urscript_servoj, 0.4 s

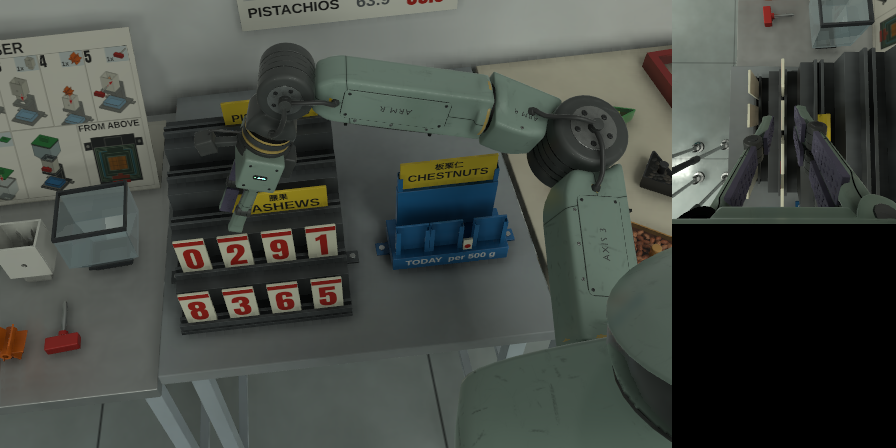R joints 17 107 -75 95 -69 80 -6, 649 368 189, 2 39 -92, 100 -4 0, 24. Torso joints 593. Base. Camera -4 275 945, 62 -4 -78, -14 -99 -5
servoj([0.3004, 1.8662, -1.3110, 1.6575, -1.2118, 1.3938, -0.0976])
rq_move(204)
set_torso([0.593])
set_base([0.000, 0.000, 0.0000])

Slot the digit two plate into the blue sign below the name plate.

servoj([0.2824, 1.8561, -1.3266, 1.6577, -1.2280, 1.3721, -0.0869])
